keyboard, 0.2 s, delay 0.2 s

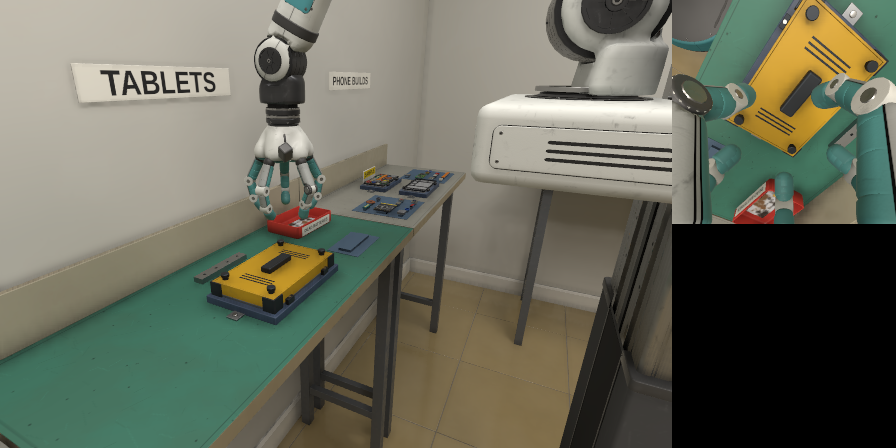R -93 227 712, 0 100 1, -70 -1 72, 80, tips 0 -49 146, 46 -15 146, 28 39 147, -28 39 146, -45 -15 146. Base. Camera 401, 0 35 94, 100 -1 0

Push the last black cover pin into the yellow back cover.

> d4 r7 s13 z34 thumb 0 -7 0 index 6 -3 0 middle 4 6 0 ring -4 6 0 little -7 -3 0
